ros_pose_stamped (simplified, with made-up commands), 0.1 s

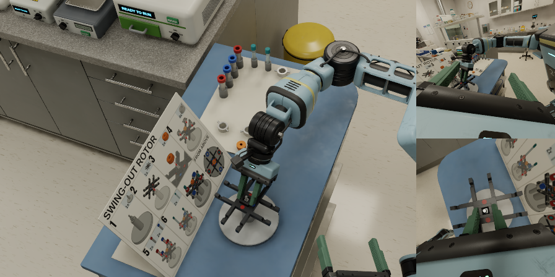R 625 -130 1025, 31 43 -85, 80 -59 0, 28. L 425 116 1226, 6 -100 -7, -93 -3 -37, 110. Base. Camera 616 591 2296, 7 -59 -81, -99 4 -11
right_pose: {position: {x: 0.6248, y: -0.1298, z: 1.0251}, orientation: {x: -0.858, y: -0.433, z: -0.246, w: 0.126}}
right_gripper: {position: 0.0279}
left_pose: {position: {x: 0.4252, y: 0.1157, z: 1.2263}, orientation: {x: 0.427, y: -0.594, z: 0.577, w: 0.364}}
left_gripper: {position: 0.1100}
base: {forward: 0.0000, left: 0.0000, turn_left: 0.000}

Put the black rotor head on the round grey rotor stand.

right_gripper: {position: 0.0479}
left_pose: {position: {x: 0.4251, y: 0.1158, z: 1.2263}, orientation: {x: 0.427, y: -0.594, z: 0.577, w: 0.364}}
base: {forward: 0.0000, left: 0.0002, turn_left: 0.000}
